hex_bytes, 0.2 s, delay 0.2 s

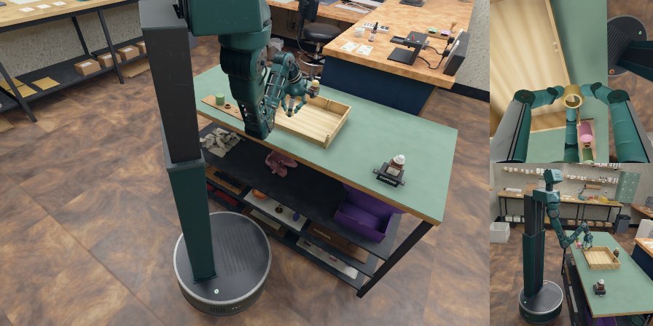R 229 637 990, -1 100 0, -97 -1 -23, 31, tips 0 -21 151, 22 13 152, -22 13 151. Base. Camera 764, 3 70 71, 100 -4 0

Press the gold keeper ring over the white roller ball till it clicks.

9FF5D27D77FB80591CE36800800800800800800800800800800800800
